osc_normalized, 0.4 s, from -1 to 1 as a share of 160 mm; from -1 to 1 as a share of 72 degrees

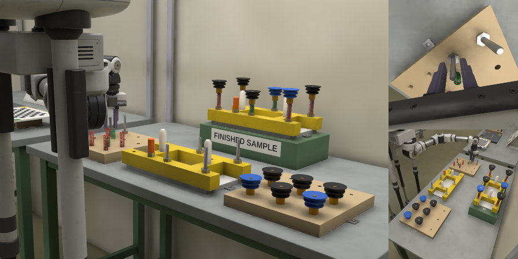R 676 470 42, 0 0 -100, 92 -39 0, 26. Base. Camera -397 -976 407, 71 67 -21, 69 -72 2

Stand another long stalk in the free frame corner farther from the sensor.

[0.000, 0.000, 0.000, 0.000, 0.000, 0.000, 1.00, 0.000, 0.000, 0.000]
